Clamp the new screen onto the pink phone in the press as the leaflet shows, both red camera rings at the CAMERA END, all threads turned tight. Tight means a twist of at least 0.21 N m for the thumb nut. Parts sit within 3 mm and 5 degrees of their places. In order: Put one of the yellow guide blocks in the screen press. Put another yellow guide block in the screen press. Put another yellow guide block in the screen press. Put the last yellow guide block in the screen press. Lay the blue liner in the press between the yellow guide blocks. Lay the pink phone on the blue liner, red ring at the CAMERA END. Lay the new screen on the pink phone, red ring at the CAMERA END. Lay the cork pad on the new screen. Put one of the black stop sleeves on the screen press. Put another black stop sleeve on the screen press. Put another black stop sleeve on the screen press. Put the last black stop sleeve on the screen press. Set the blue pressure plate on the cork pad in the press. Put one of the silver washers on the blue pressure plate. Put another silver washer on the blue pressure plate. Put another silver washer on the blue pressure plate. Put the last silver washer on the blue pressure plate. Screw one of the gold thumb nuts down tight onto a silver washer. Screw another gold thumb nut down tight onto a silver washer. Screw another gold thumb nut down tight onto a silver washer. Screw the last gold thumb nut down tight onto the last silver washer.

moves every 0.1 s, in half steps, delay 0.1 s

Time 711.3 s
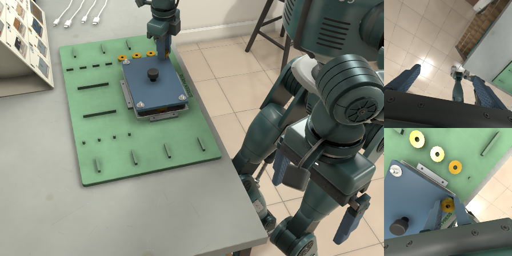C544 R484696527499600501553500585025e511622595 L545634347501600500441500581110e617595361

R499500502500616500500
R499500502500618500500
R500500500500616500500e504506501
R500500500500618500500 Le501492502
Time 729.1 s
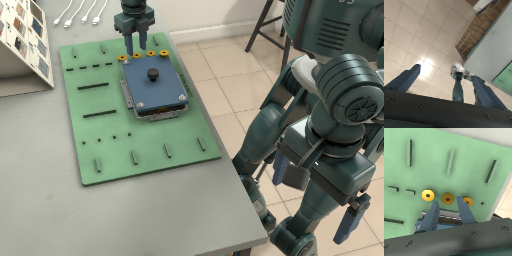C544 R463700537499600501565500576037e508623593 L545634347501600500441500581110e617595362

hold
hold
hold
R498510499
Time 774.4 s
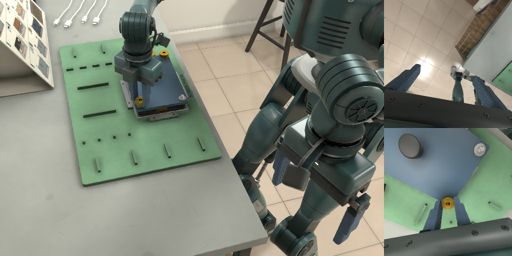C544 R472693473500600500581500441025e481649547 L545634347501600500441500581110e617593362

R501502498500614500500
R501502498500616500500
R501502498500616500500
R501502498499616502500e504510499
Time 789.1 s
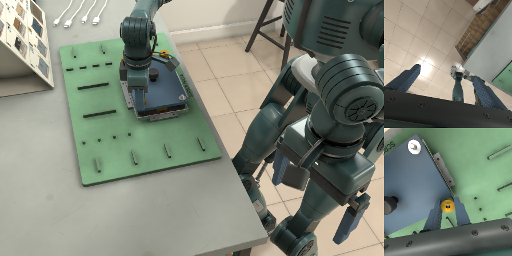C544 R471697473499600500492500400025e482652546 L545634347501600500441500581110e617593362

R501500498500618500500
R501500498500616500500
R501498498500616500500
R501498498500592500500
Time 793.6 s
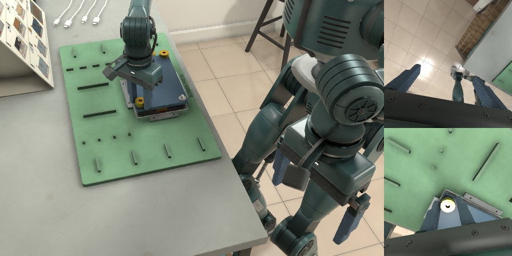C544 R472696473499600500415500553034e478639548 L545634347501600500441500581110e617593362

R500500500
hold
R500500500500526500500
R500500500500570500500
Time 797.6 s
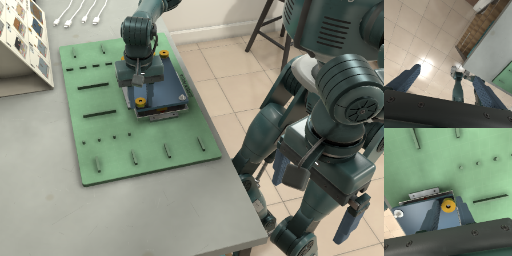C544 R472697473499600500410499456034e483656546 L545634347501600500441500581110e617593362

R500498500501382498500
R500500500500382500500
R500500500500382500500
R502500501500380500500
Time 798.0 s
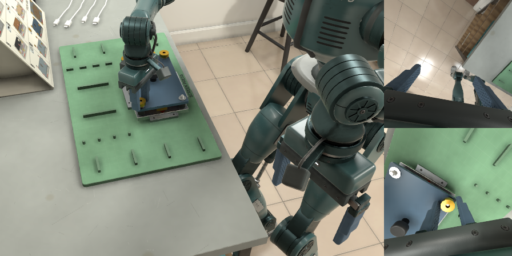C544 R472696473499600500473500404034e482652547 L545634347501600500441500581110e617593362

R500498500500382500500
R500500500500382500500
R500500500500382500500
R499500502500382500500
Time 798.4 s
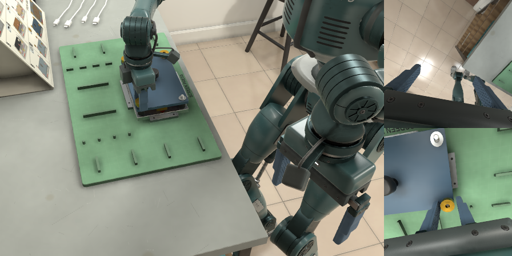C544 R472696473500600500547500412034e481649547 L545634347501600500441500581110e617593362

R500500500500382500500
R500500500500382500500
R500500500500382500500
R500500500500380500500
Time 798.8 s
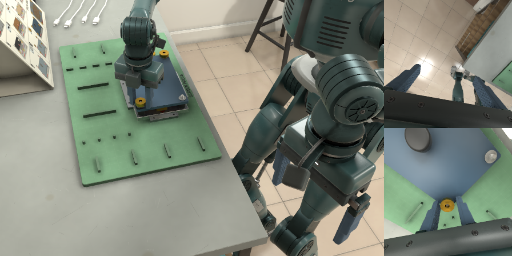C544 R472696473499600500597500477034e480646547 L545634347501600500441500581110e617593362

R500500500500382500500
R500500500500382500500
R500500500500382500500
R500500500500382500500
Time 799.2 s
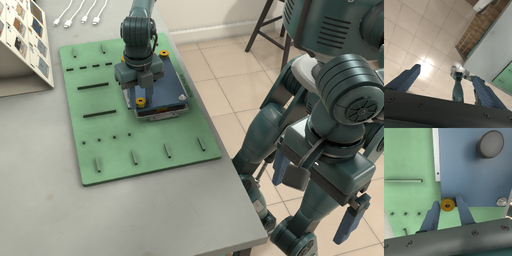C544 R472696473499600500574500567034e479643548 L545634347501600500441500581110e617593362

R500500500500382500500
R500500500500382500500
R500500500500390500500
R500500500500430500500
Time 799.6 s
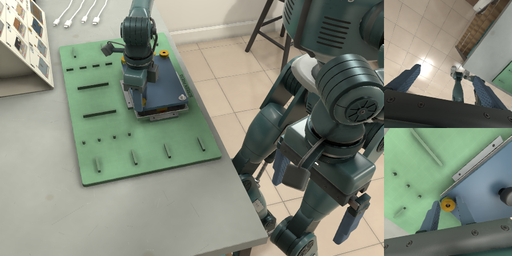C544 R472696473499600500498500600034e478641548 L545634347501600500441500581110e617593362

R500500500500472500500
hold
hold
R500500500500502500466
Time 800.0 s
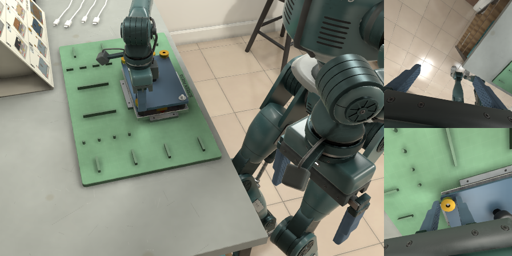C544 R472696473499600500477500597034e478641548 L545634347501600500441500581110e617593362

hold
hold
hold
R498500499500508500500
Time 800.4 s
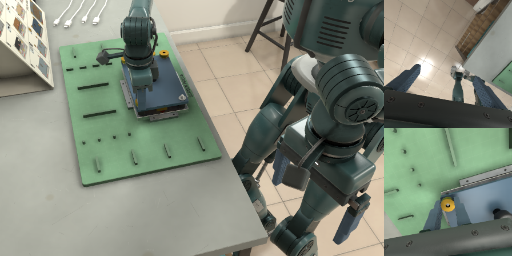C544 R472696473499600500478500597025e478641548 L545634347501600500441500581110e617593362

R498500499500544500500
R498500499500584500500
R500500500500606500500
R500500500500610500500
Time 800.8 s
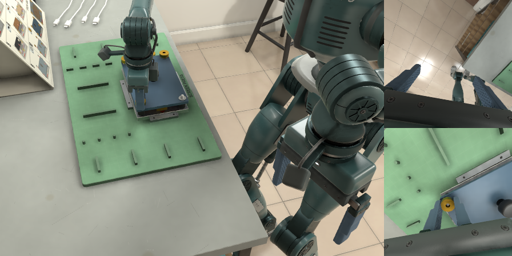C544 R472696473499600500508500600025e478642548 L545634347501600500441500581110e617593362

R499500502500610500500
R499500502500610500500e502502501
R499500502500610500500
R499500502500612500500
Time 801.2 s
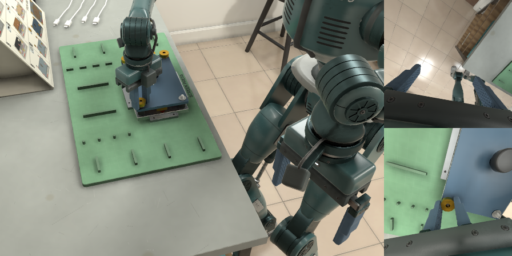C544 R472697473499600500582500557025e479644547 L545634347501600500441500581110e617593362

R499500502500612500500
R499500502500610500500
R499500502500610500500
R499500502500612500500
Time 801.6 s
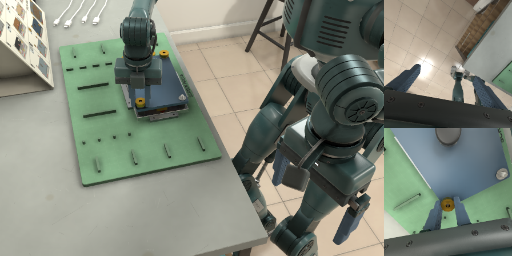C544 R472697473500600500598500480025e480646547 L545634347501600500441500581110e617593362

R502500501500610500500
R502500501500610500500
R502498501500610500500
R502498501500610500500
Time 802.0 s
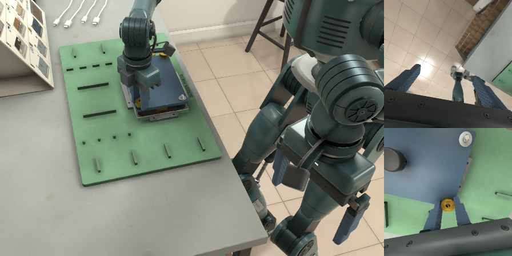C544 R471697473500600500554500416025e481649547 L545634347501600500441500581110e617593362

R502498501500610500500
R502498501500604500500
R502498499499566502500
R502498499500526500500
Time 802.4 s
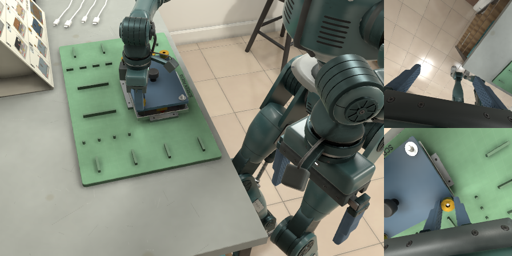C544 R471697473500600500483500402025e482652547 L545634347501600500441500581110e617593362

hold
hold
R502498499500502500512
hold
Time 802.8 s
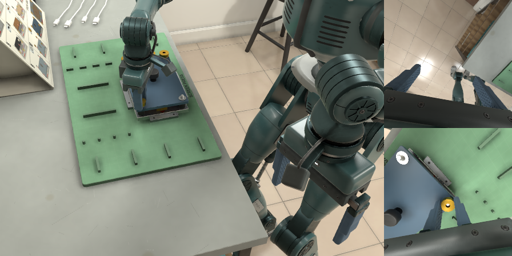C544 R471697473499600500479500402025e482652547 L545634347501600500441500581110e617593362

hold
R500500500
hold
hold
R500496500
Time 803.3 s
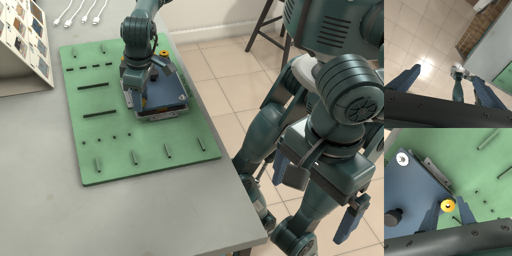C544 R472696473499600500478500402037e482652546 L545634347501600500441500581110e617593362

R500468500
R498440506500496500500
R499438537500480500500
R502456571500460500500
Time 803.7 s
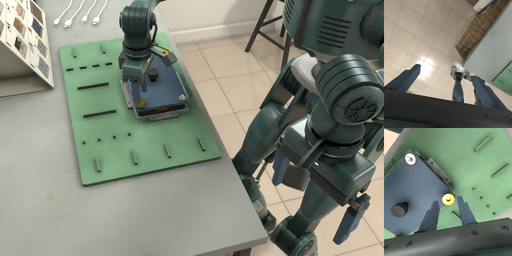C544 R472687476499600500484500401037e481648549 L545634347501600500441500581110e617593362

R501478594500450500500
R501492602501448498500
R502500605501448498500
R502500605500448500500
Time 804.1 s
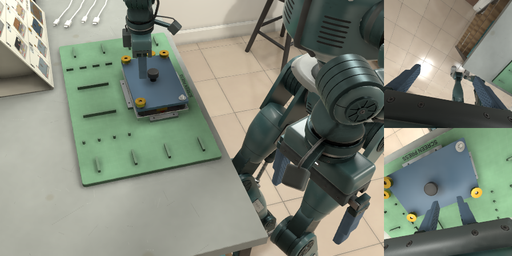C544 R472684494499600500516500401037e485641564 L545634347501600500441500581110e617593362

R502500605500448500500
R503500603500448500500
R503500603501448498500
R502500605501448498500
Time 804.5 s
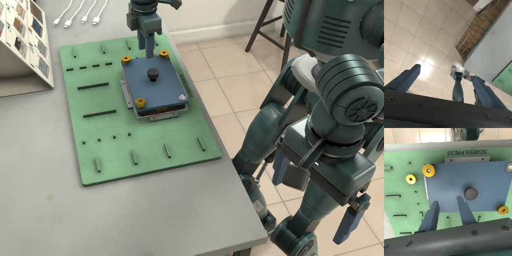C544 R473684518499600500555500417037e501621587 L545634347501600500441500581110e617593362

R502502605500448500500e576408546
R501512601500446500500
R501540573500448500500
R501568546502450501500
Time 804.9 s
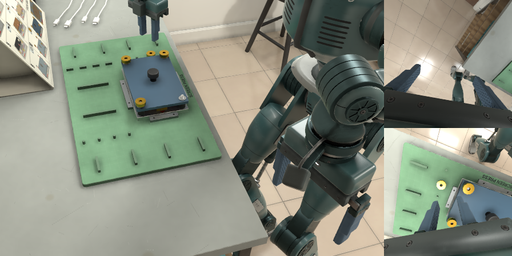C544 R473686537500600500580500440037e513607594 L545634347501600500441500581110e617593362

R500572521502456501500
R502560509500466500500
R502534501500482500500
hold
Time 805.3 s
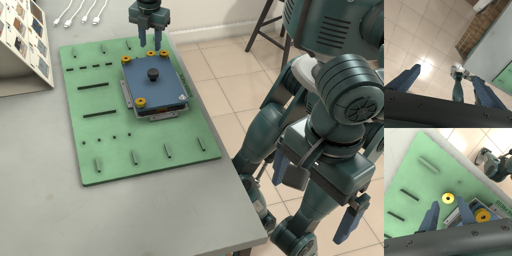C544 R473700541500600500594500465037e512607594 L545634347501600500441500581110e617593362

hold
hold
R500508500
R501518498
R501524498500498500500
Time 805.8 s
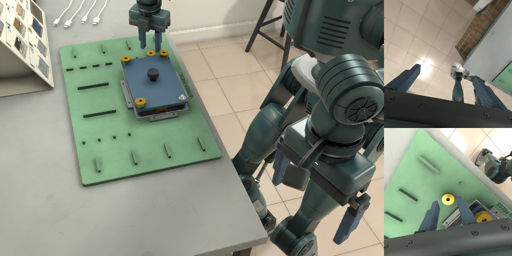C544 R473701541499600501594501465037e510608593 L545634347501600500441500581110e617593362

R500522500
hold
R500504500
hold
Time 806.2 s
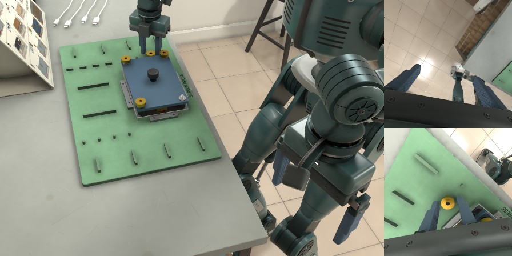C544 R473705540499600501594501466037e509610593 L545634347501600500441500581110e617593362

hold
R500500500500500500463
hold
hold
hold
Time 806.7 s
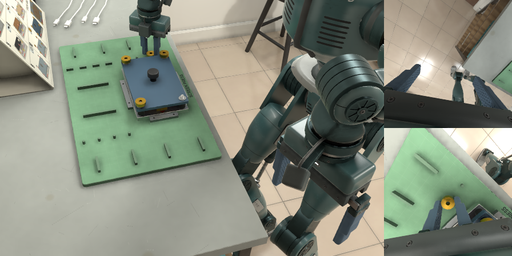C544 R473705540499600501594501466027e509610593 L545634347501600500441500581110e617593362

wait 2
R500472500
R500442500
R500412500
R501402496500494500500
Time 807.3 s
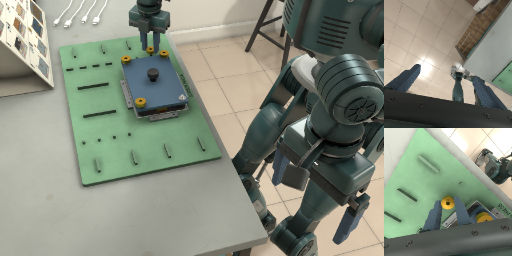C544 R473699540499600501594501466027e511607593 L545634347501600500441500581110e617593362

R508422479500464500500
R515452463501430498500
R522478448501412498500
R524490440500410500500
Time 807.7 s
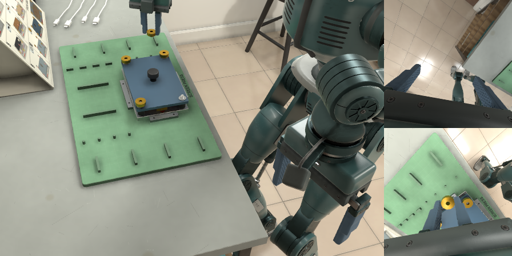C544 R475683537499600501600501490027e515603595 L545634347501600500441500581110e617593362

R527496439500410500500
R526498441500410500500
R526500441499410498500
R525500438499410498500
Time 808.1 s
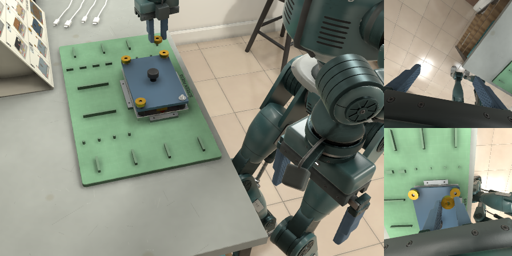C544 R480682524499600501585500553027e508611592 L545634347501600500441500581110e617593362

R525500438500410500500
R525500438499412502500
R527500439500410500500e454562453
R527500439500410500500e455558447
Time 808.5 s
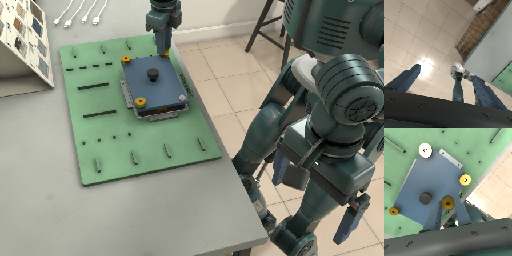C544 R486682510499600500527500596027e496628582 L545634347501600500441500581110e617593362

R524500440500410500500
R526502441500410500500
R527500439500410500500
R527500439500410500500
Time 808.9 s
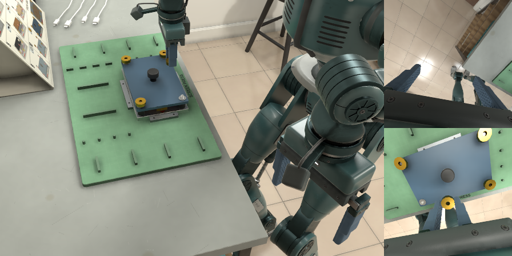C544 R491682497499600500462499593027e487639569 L545634347501600500441500581110e617593362

R526502441500410500500
R525502443500414500500e471516431
R521506452498428499500e477500445
R515506465498444499500e486502462
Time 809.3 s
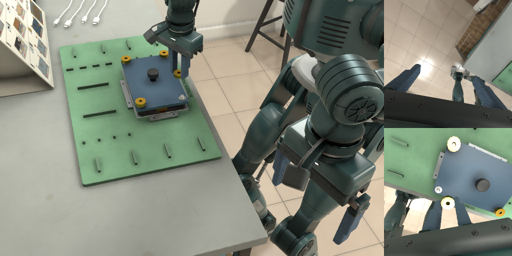C544 R496682486499600500418499558027e483644558 L545634347501600500441500581110e617593362

R508506481500470500500e493504481
R504502495500490500500
R500500500
hold
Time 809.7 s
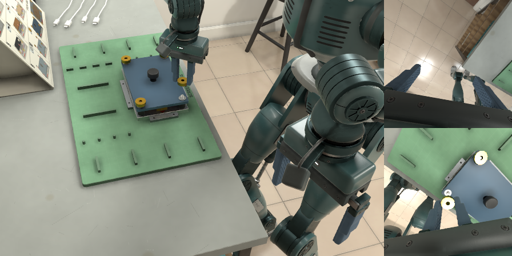C544 R498683481499600500406499535027e481644552 L545634347501600500441500581110e617593362

R500502500500500500500
R500518500
R500536500
R499540502
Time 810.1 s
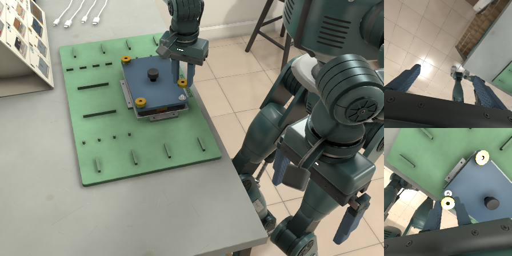C544 R498687481499600500406499535027e481645553 L545634347501600500441500581110e617593362

R500534500
R500524500
R500516500
R500510500
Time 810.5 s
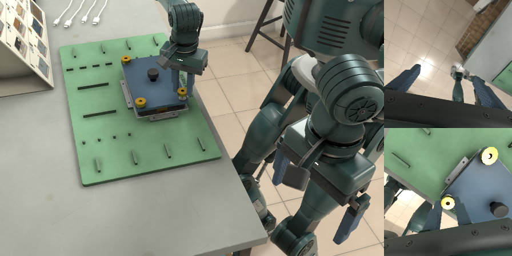C544 R498692481499600500406499535027e482647554 L545634347501600500441500581110e617593362

R500510500
hold
hold
hold
R500504500500546500500
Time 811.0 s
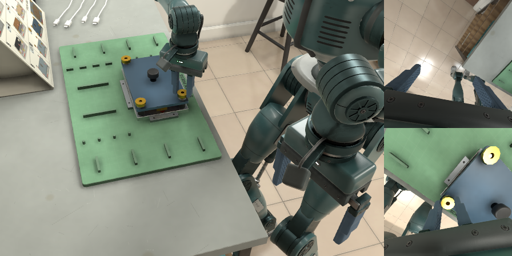C544 R498693481499600500406499535027e483648554 L545634347501600500441500581110e617593362

R501504498500594500500
R501504498501614498500
R501504498498616499500
R501504498498616499500
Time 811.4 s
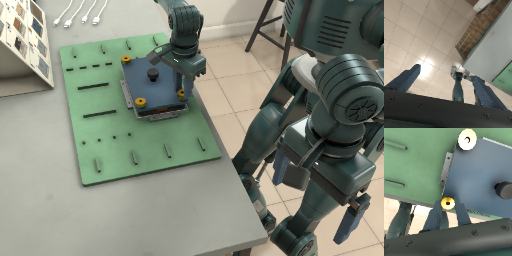C544 R498693481499600500436500577027e483650554 L545634347501600500441500581110e617593362

R499504498500616500500
R499504498500616500500
R498504499498616499500
R500504500498616499500e503504503
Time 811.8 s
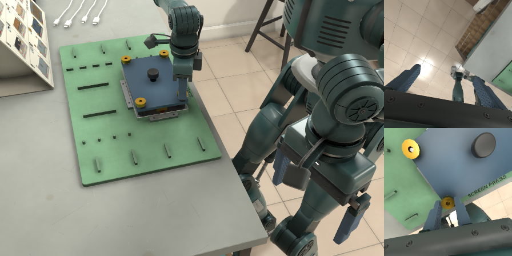C544 R498694481499600500524500597027e485654553 L545634347501600500441500581110e617593362

R500504500500616500500
R500504500500616500500
R500504500500618500500e500498500
R500504500500618500500
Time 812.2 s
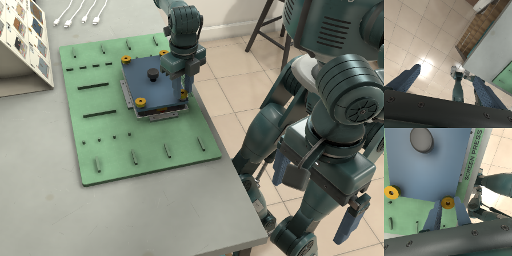C544 R498694481500600500582501557027e485655553 L545634347501600500441500581110e617593362

R500504500500616500500
R500504500500616500500e500498500
R500504500500616500500
R500504500501616498500e500500500
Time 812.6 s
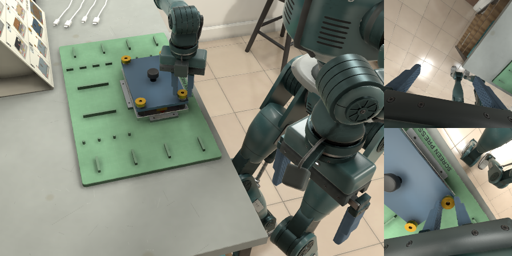C544 R498694481499600500597501477027e485654553 L545634347501600500441500581110e617593362

R500504500501616498500e498496501
R502502501500616500500
R502502501500616500500e503506503
R502504501501616498500e499498502
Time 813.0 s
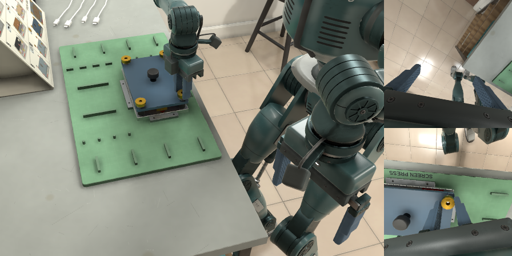C544 R498694481499600500539500408027e485654553 L545634347501600500441500581110e617593362

R502504499501616498500
R502504499500616500500e502504499
R502504499500616500500e498496501
R502504499499616498500
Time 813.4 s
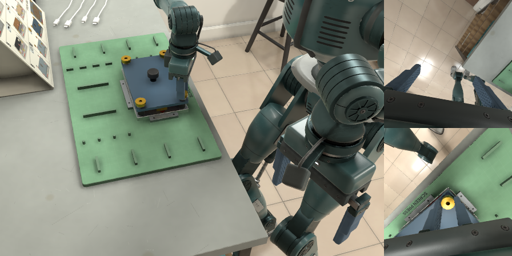C544 R498694481499600500468500405027e485654553 L545634347501600500441500581110e617593362

R501504498499608498500
R501502498500570500500
R501502498500528500500
hold
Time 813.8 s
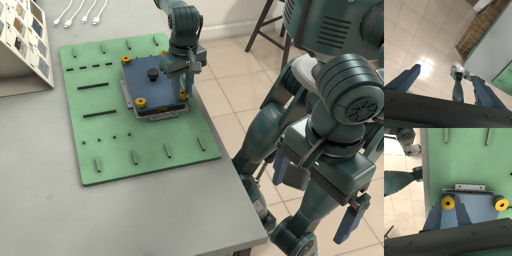C544 R498694481499600500414499448027e486655553 L545634347501600500441500581110e617593362

hold
R501504498500500500510
R501504498500500500507
R501502498
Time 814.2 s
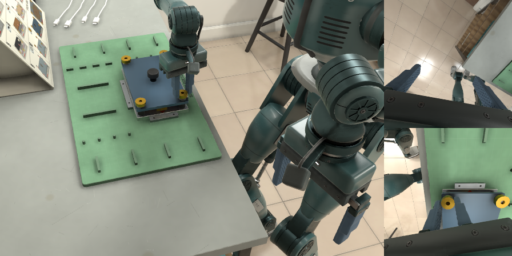C544 R498694481499600500413499451030e486655553 L545634347501600500441500581110e617593362

hold
R500500500498474499500
R500504500498426499500
R500506500500392500500
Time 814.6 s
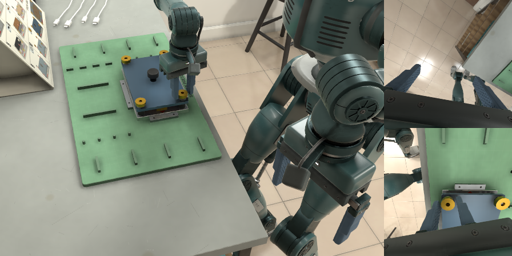C544 R498694481499600499421499439034e486655554 L545634347501600500441500581110e617593362

R500508500500380500500
R500508500500378500500
R499508502500378500500
R500506500499376502500
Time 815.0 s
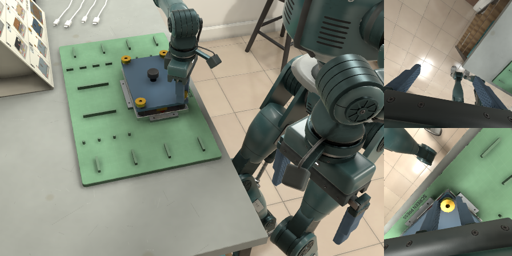C544 R498696481500600500495500400034e484652554 L545634347501600500441500581110e617593362

R500504500499378502500
R500500500500378500500e491478502
R500500500500378500500
R500500500500378500500
